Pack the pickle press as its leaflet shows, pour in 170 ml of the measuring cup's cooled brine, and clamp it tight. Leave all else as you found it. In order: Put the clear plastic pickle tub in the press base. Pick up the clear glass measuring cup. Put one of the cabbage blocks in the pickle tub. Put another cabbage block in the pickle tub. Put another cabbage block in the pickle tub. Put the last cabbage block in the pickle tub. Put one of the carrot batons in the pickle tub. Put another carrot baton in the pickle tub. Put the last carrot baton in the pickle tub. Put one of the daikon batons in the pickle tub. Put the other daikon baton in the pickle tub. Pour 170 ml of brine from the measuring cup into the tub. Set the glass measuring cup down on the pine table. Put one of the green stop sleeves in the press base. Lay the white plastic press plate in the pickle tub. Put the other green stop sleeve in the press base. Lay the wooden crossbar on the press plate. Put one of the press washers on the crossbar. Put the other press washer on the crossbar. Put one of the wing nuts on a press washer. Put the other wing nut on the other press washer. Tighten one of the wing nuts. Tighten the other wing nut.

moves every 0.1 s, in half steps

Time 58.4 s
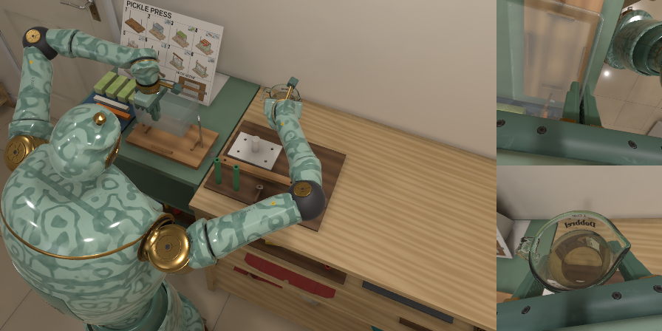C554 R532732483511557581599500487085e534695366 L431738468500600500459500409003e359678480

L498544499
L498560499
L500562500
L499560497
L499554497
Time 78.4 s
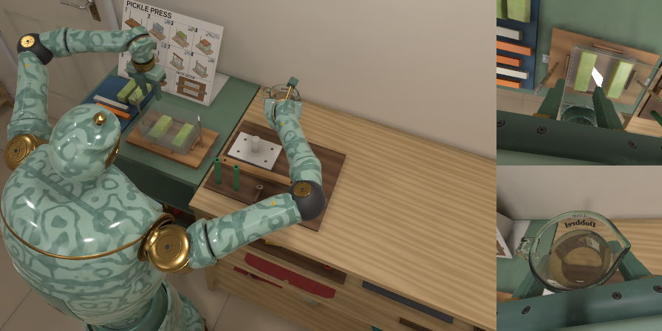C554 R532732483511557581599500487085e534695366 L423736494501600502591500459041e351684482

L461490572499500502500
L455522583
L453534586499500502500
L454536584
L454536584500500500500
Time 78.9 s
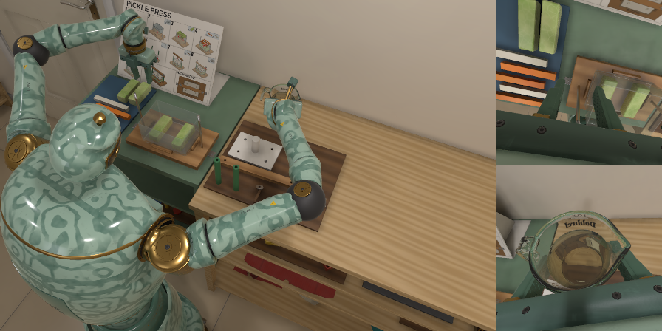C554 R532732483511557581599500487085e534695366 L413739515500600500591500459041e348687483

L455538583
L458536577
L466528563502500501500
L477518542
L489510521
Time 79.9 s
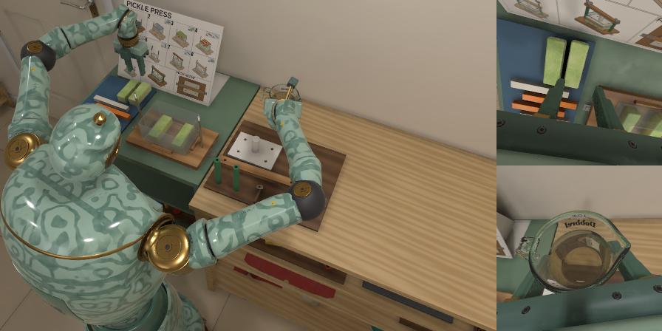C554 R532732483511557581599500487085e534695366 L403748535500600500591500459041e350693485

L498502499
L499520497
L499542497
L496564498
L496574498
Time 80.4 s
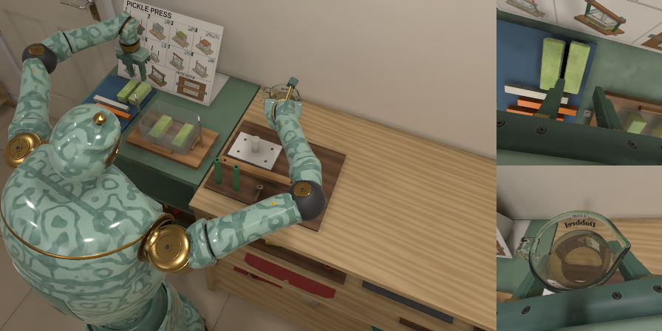C554 R532732483511557581599500487085e534695366 L403756535500600500591500459041e349697486

L497572496
L499560497
L499546497
L499532497
L506516494
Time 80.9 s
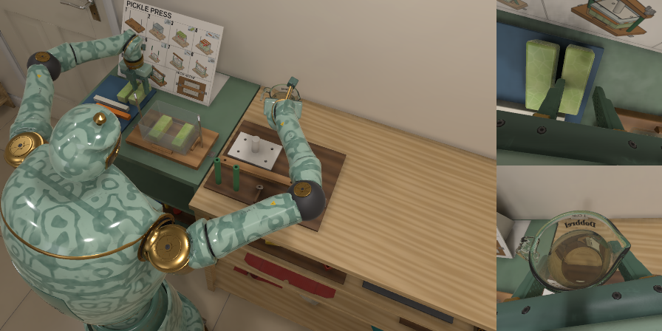C554 R532732483511557581599500487085e534695366 L403771534500600500591500459042e349704487

L514506492
L511498492
L502492496
L490492501
L484496505
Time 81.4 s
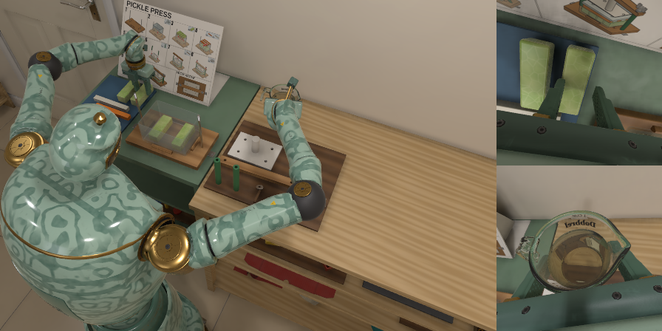C554 R532732483511557581599500487085e534695366 L404771534500600500591500459041e349704487

L486508504
L495518502
L498514499
hold
hold
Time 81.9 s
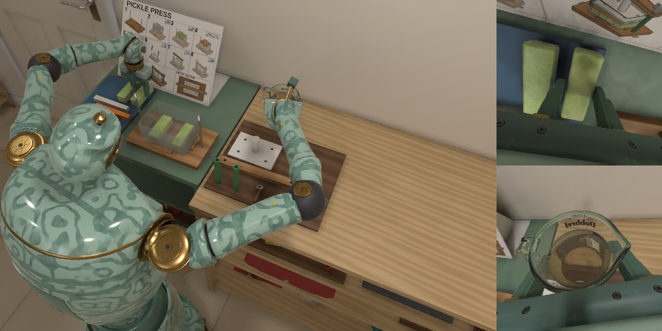C554 R532732483511557581599500487085e534695366 L402774534500600500591500459041e349706487

L498496499500500500483
L500498500
hold
hold
L499496497
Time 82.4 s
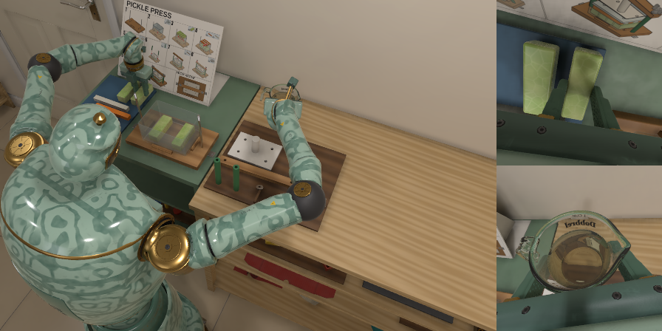C554 R532732483511557581599500487085e534695366 L402773534500600500591500459034e349706487

L499484497
L498466499
L498450499
L500440496
L510426482
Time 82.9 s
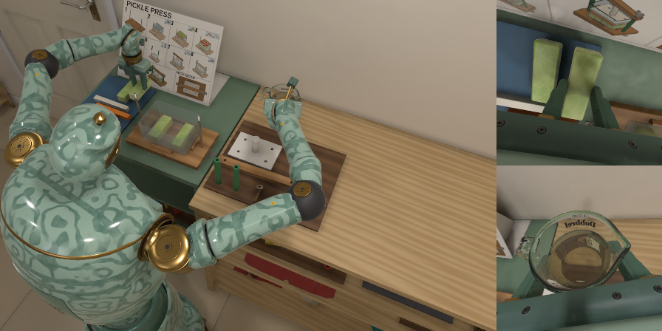C554 R532732483511557581599500487085e534695366 L402764534500600500591500459034e348701487

L520416468e499454490
L529414454e501450489
L537418445e507454488
L539418441e511454488
L540418440
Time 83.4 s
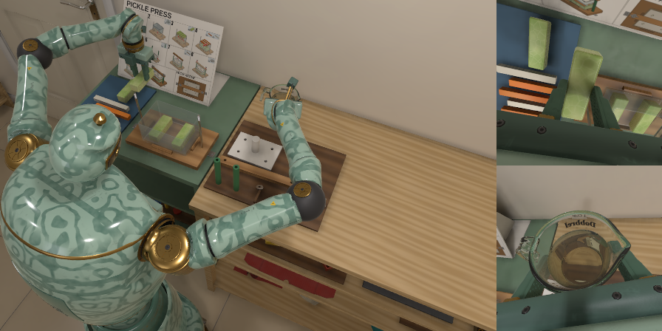C554 R532732483511557581599500487085e534695366 L409745524500600500591500459034e349689484

L540416440
L541422438
L546444432
L551472423
L554502418
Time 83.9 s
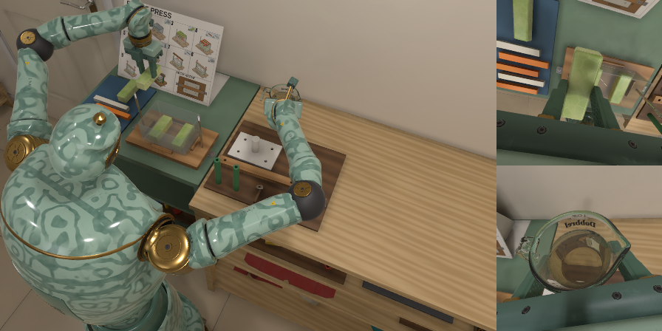C554 R532732483511557581599500487085e534695366 L422727505499600500591501459034e355680481

L555526416
L554538418
L550538425
L539532437
L527520455
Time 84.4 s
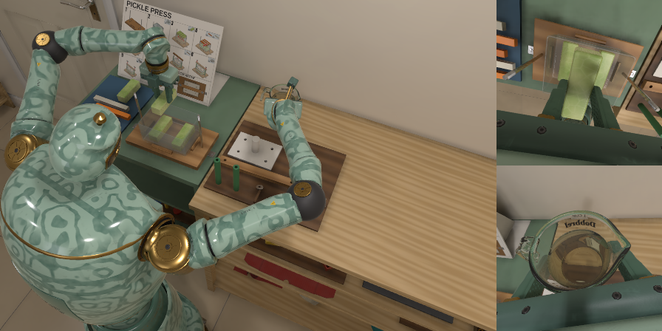C554 R532732483511557581599500487085e534695366 L435734486499600500591501459034e364683482

L512510477
hold
hold
hold
L498528499
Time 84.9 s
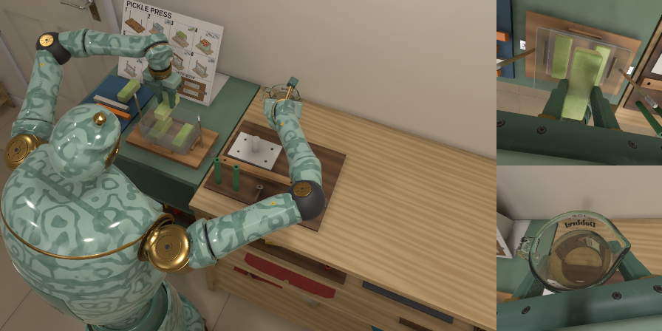C554 R532732483511557581599500487085e534695366 L437737482500600499591500459034e365684483

L498562499
L497588501
L498598499
L497584496
L498562499
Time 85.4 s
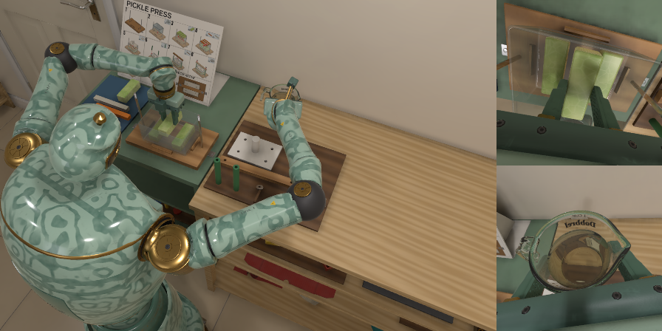C554 R532732483511557581599500487085e534695366 L437758482499600499591500459034e366695486

L498548499
L496538500
L484524505
L472506510
L469498511
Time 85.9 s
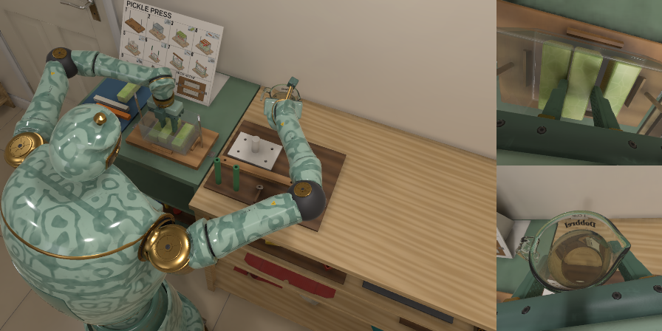C554 R533732483511557581599500487085e534695366 L435767483500600499591500459034e363700487

L472496510
L484498505
L496498498
L516498491
L534498484
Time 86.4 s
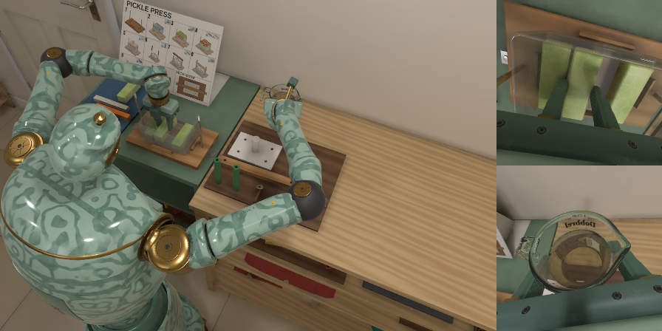C554 R532732483511557581599500487085e534695366 L432767485500600499591500459034e361700487

L540498481
L541498479
L537496482
L534496484
L519498490
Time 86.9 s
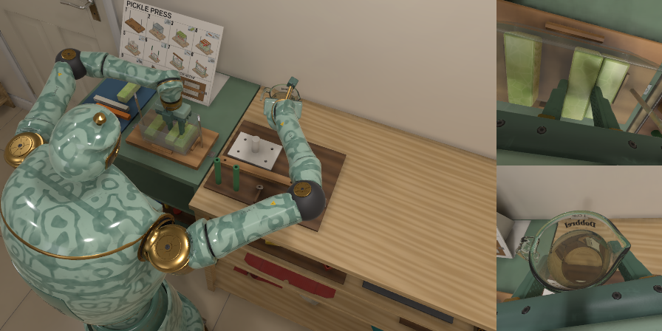C554 R532732483511557581599500487085e534695366 L442767480499600499591500459034e372701487

hold
L496500500
L492500502
hold
hold
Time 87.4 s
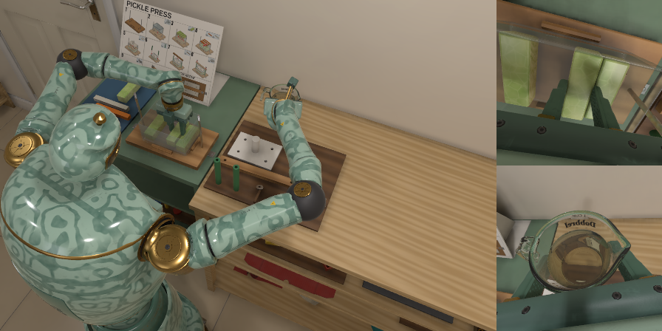C554 R532732483511557581599500487085e534695366 L443767480500600499591500459034e372701487

hold
L498500499502500501510
L498500499502500501507
hold
hold
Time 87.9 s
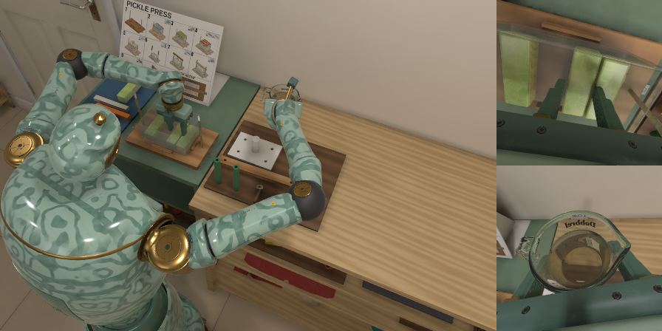C554 R532732483511557581599500487085e534695366 L443767480500600500591500459041e372701487

L498488499
L498468499
L499444497
L499428497
L488430509
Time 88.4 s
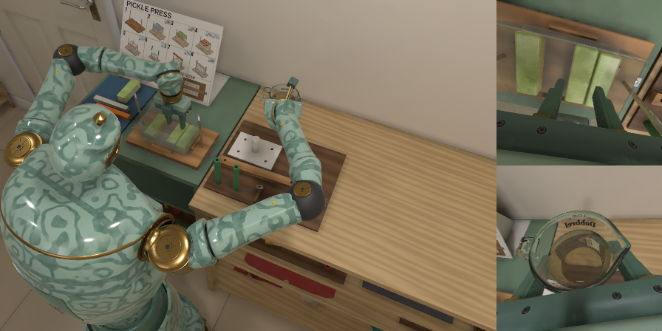C554 R532732483511557581599500487085e534695366 L443759480500600500591500459041e371695486

L469446531
L450464555
L436484568
L429496573
L427498576
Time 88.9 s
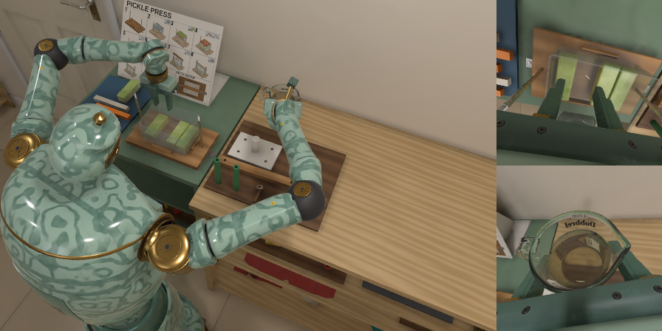C554 R532732483511557581599500487085e534695366 L430749494500600500591500459041e358691485

L427496576500500500500e448496495
L428498575
L426498578
L427498576
L429498577
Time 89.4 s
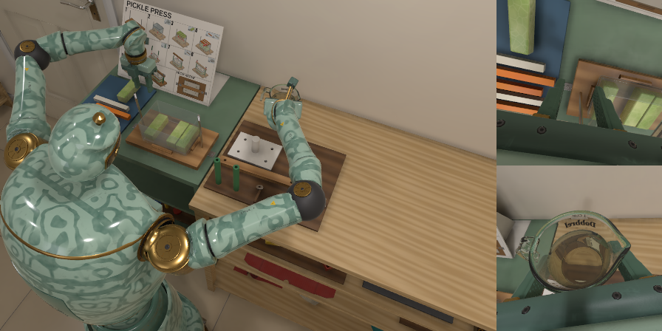C554 R532732483511557581599500487085e534695366 L410749516500600499591500459041e345692484

L429496576
L428496575
L430496574
L440498565
L456498547
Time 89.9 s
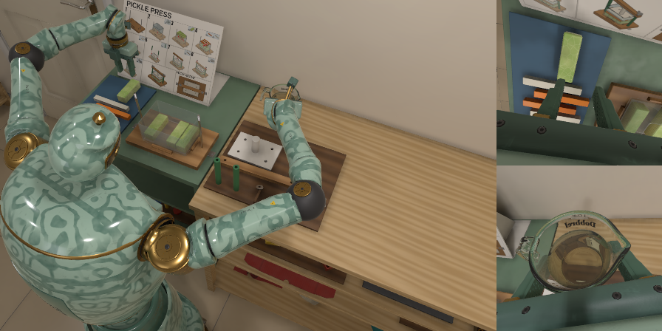C554 R532732483511557581599500487085e534695366 L394748534500600499591500459041e342693484

L471498528
L488498509
hold
hold
hold
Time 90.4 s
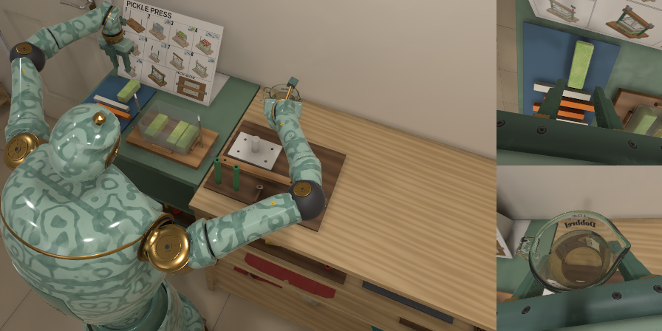C554 R532732483511557581599500487085e534695366 L389748539500600500591500459041e342694484

hold
L501528498500500500503
L501562498
L498588499
L498594499
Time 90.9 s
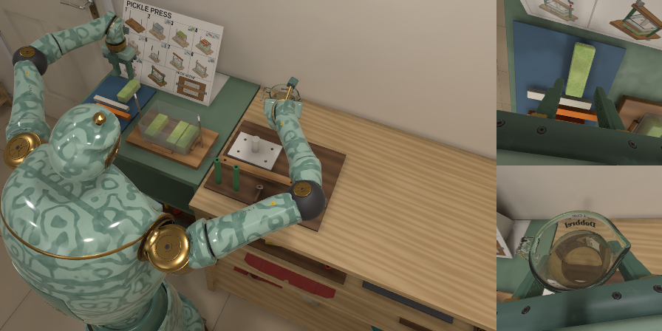C554 R532732483511557581599500487085e534695366 L389760539499600500591500459044e342699485

L499578497
L499556497
L498528499
L498508499
hold
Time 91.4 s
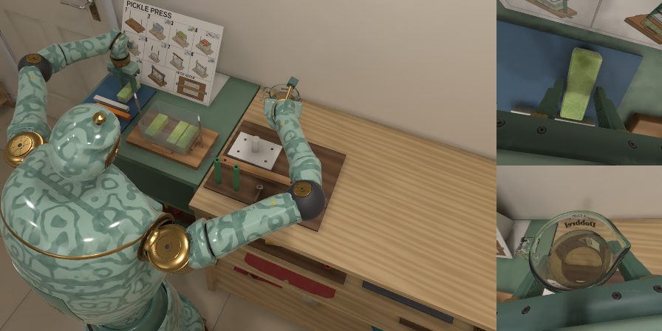C554 R532732483511557581599500487085e534695366 L389773539500600500591500459044e342705486

hold
L499498497500500500480
hold
hold
hold
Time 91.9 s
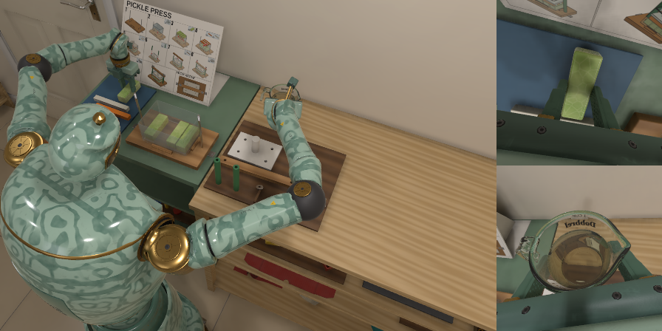C554 R532732483511557581599500487085e534695366 L389773539500600500591500459035e342705486

L498490499
L500476500
L500458500
L499444497
L506432489
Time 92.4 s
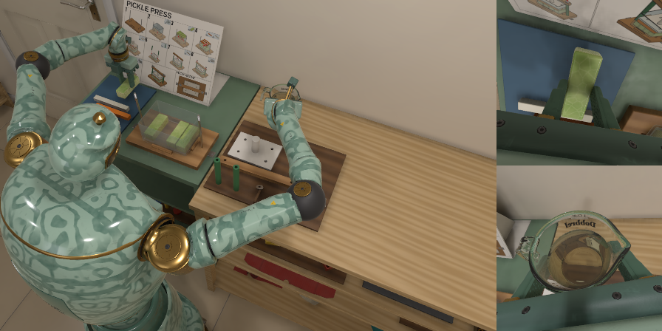C554 R532732483511557581599500487085e534695366 L389765539500600500591500459034e342702485

L519420474
L533412456500500500500
L542412443
L547418439
L549418438e514450487
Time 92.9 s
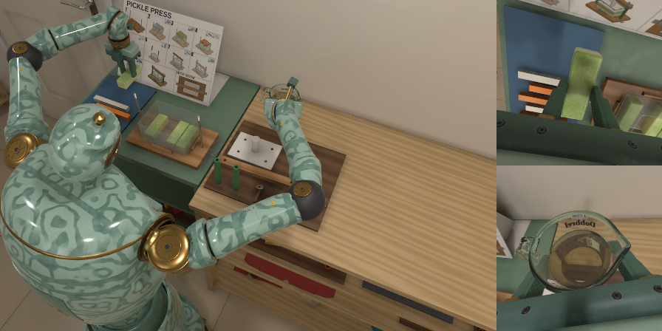C554 R532732483511557581599500487085e534695366 L397746530500600501591500459034e341691483

L551418435
L552420433
L557434429
L562456420
L566482413
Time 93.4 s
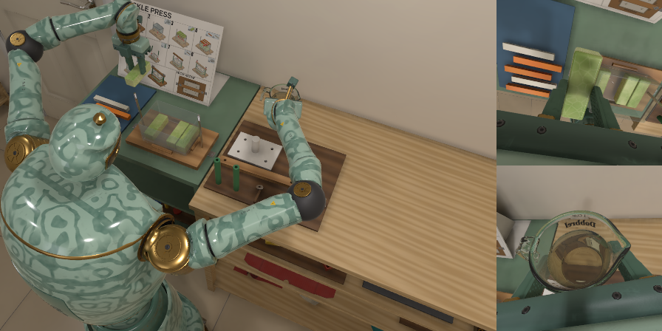C554 R532732483511557581599500487085e534695366 L411727512500600500591501459034e347680480

L568504412
L566526415
L562542420
L551544432
L537536449
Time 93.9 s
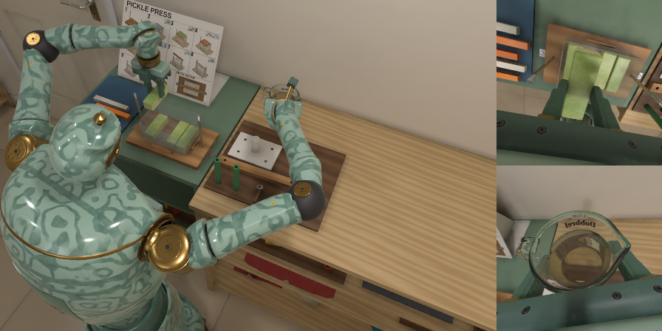C554 R532732483511557581599500487085e534695366 L428732490499600500591501459034e358682482

L522522469
L508510486
hold
hold
L499498497500498500500
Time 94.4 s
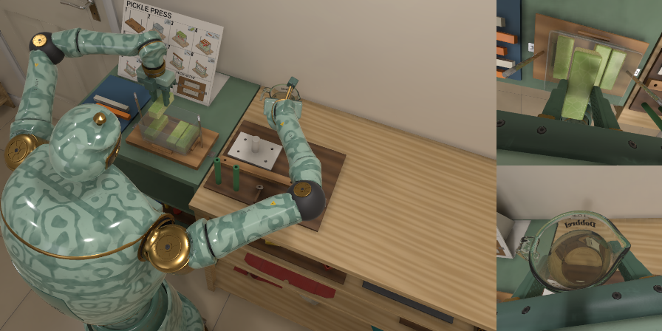C554 R532732483511557581599500487085e534695366 L432737485500600500591500459034e360684483

hold
hold
L501528498
L502560496
L502580496
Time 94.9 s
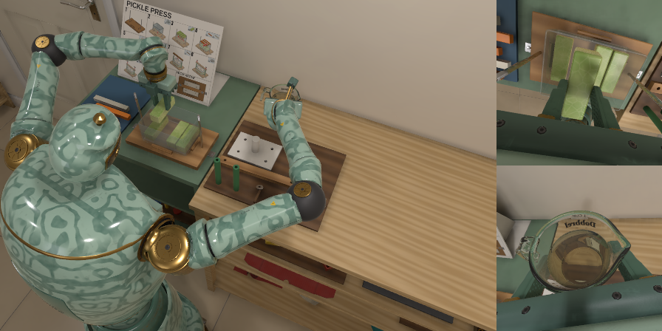C554 R532732483511557581599500487085e534695366 L433743484499600500592501460034e361687484

L501584498
L498576499
L496562498
L497546496
L499536497
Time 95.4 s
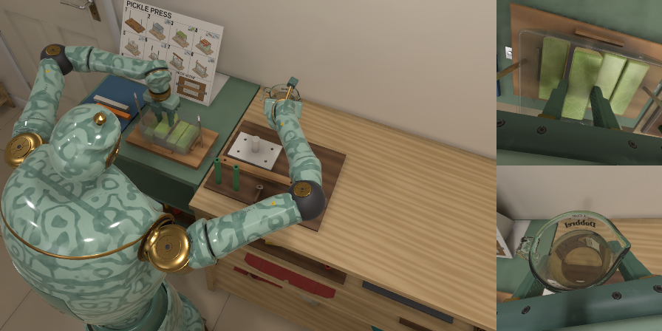C554 R532732483511557581599500487085e534695366 L433762484499600499592500460034e362698487

L498528499
L498524499
L498514499
hold
hold
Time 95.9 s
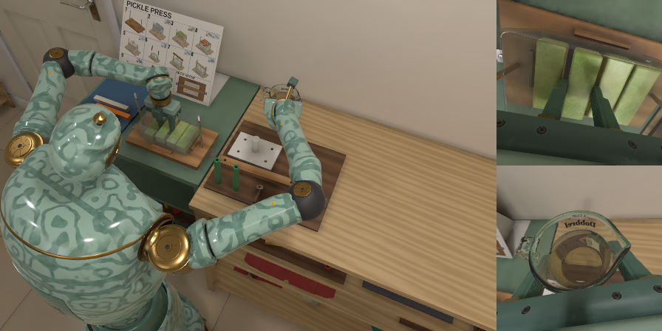C554 R532732483511557581599500487085e534695366 L433767484500600500592500460034e362701488

L498500499500500500510
L498500499500500500507
hold
hold
L498488499
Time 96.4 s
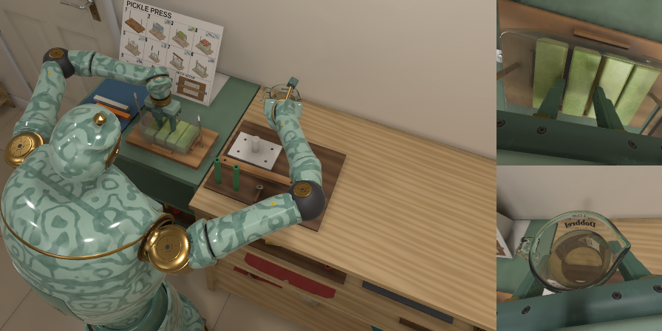C554 R532732483511557581599500487085e534695366 L433767484500600500592500460042e362701488

L498468499
L499444497
L499428497
L489418499500508500500
L471414503500520500500
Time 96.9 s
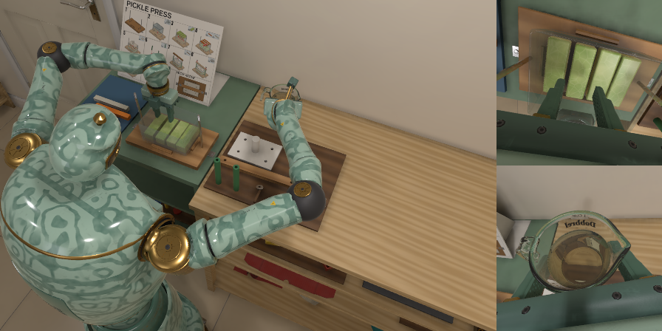C554 R533732483511557581599500487085e534695366 L432752484500600500591500458041e360693486

L451412503500530500500
L435414503500540500500
L420428504499550502500
L410450506499558502500
L400476507499564502500
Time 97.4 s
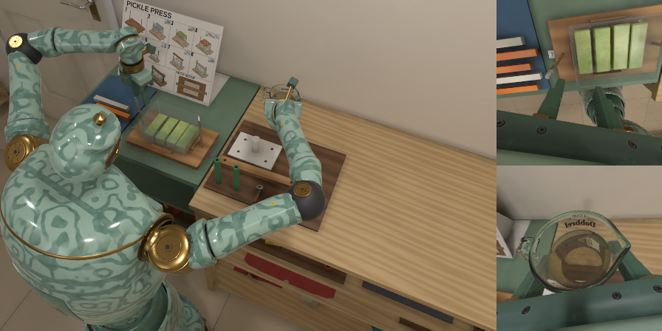C554 R533732483511557581599500487085e534695366 L415733486500600500568500426041e342684481

L396508507499568502500
L396532507497568501500e404528471
L399544506497564501500
L399548506499564502500
L399550506500564500500
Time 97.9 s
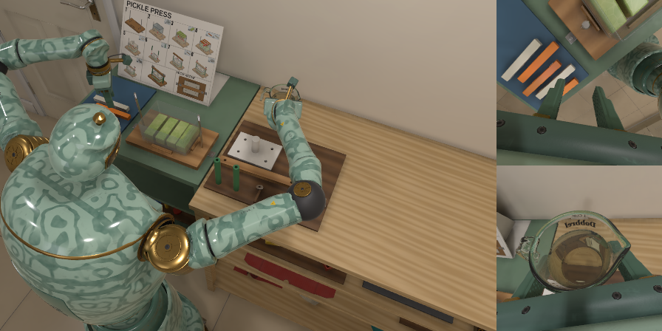C554 R532732483511557581599500487085e534695366 L388741488500600500514500401041e317692472

L403548507500564500500
L404548505499562502500
L416542504501554503500
L436532504501540503500
L461520501499526502500
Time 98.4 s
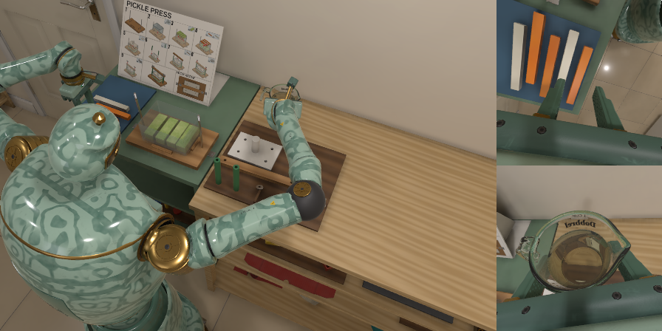C554 R532732483511557581599500487085e534695366 L366752490501600500464500407041e300709461

L482510499499512502500
hold
hold
L498498499
L496514500500500500487
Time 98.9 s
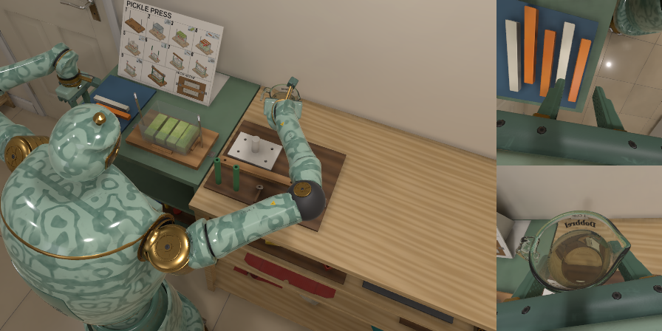C554 R532732483511557581599500487085e534695366 L364753490500600500459500409041e299711459

L490542501
L485572503
L482590504
L483590502
L491574500
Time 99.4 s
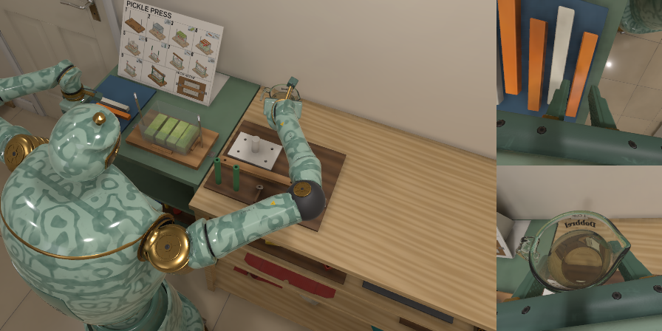C554 R532732483511557581599500487085e534695366 L360772491500600499459499409028e297716456

L496546498
L499520497
hold
hold
hold
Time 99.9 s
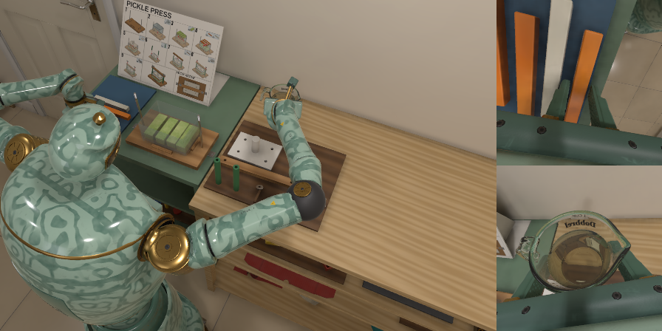C554 R532732483511557581599500487085e534695366 L360778491500600500459500409028e297716456

L500498500500500500480
hold
hold
hold
L498486499
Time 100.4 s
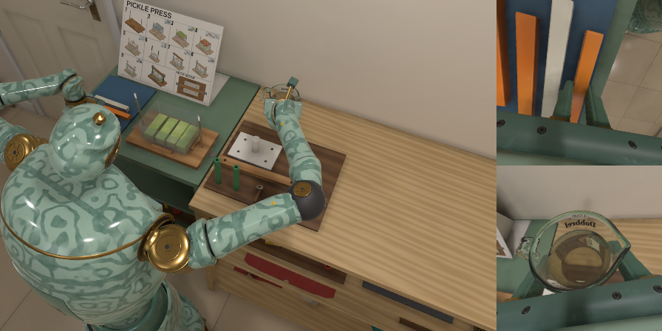C554 R532732483511557581599500487085e534695366 L360778491500600499459499409018e297716456

L500460500
L512436499
L533420498
L558418497
L574422497500500500500
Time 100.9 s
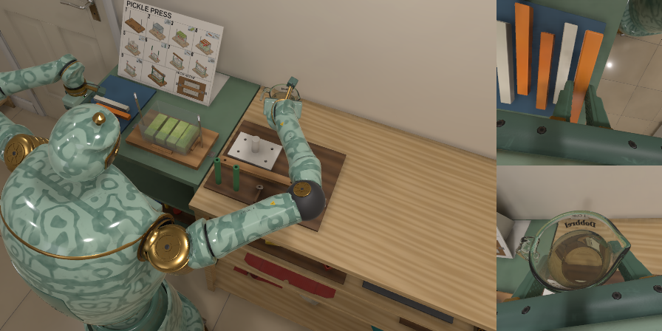C554 R532732483511557581599500487085e534695366 L367762491500600500459500409018e301710461

L583422497
L585424498
L585426498
L585424498501498498500
L586428497
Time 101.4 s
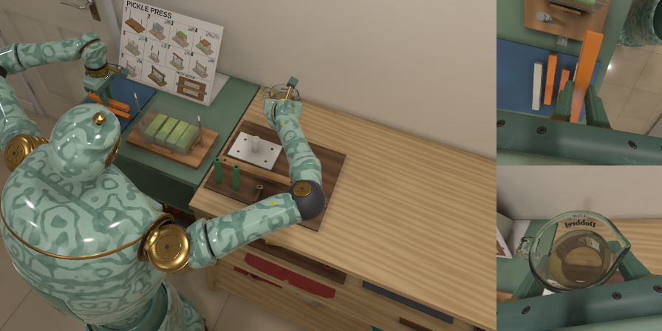C554 R532732483511557581599500487085e534695366 L389741491499600500459500409018e320693474

L589432496
L595448497
L603468499
L608488497
L608500497
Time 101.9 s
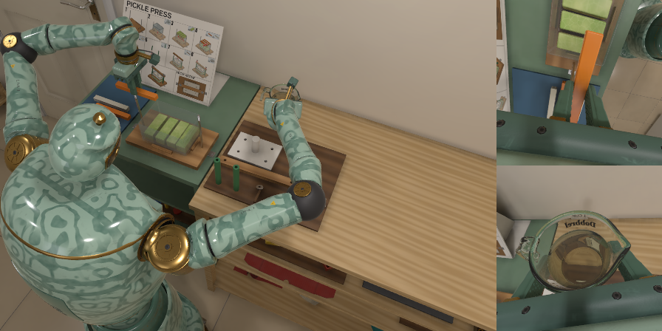C554 R532732483511557581599500487085e534695366 L413730490499600499460499408018e345682480

L607516496
L597540498
L576552498
L550548500
L527532501
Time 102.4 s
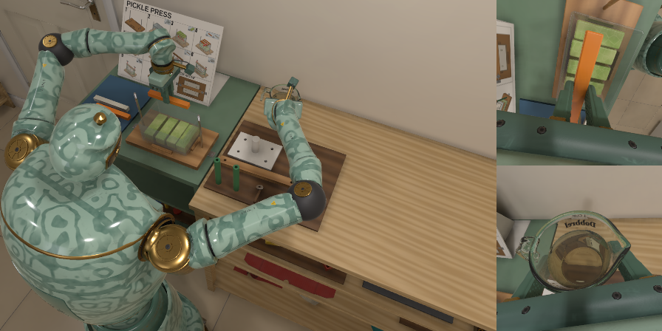C554 R533732483511557581599500487085e534695366 L438738489499600499460499408018e367685483

L509516500
hold
hold
hold
L495528497
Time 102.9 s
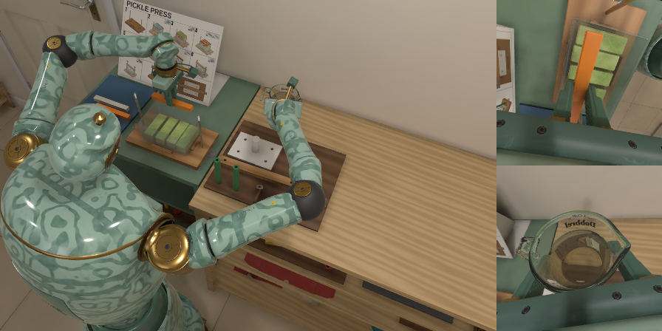C554 R532732483511557581599500487085e534695366 L440741490500600499460500408018e368687484

L493562496
L495590497
L496598498
L496582498
L499554497
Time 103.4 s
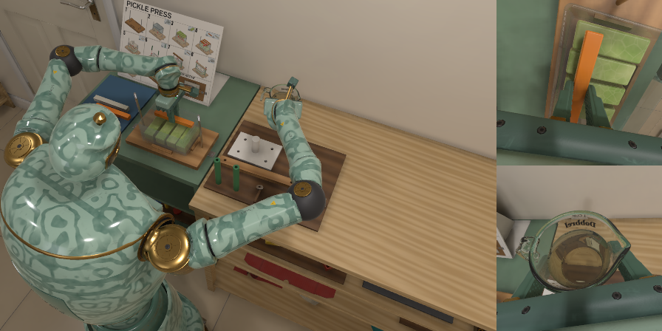C554 R533732483511557581599500487085e534695366 L440763489500600499460499408018e368698487

L499524497
hold
L498504499
hold
L498504499500500500510
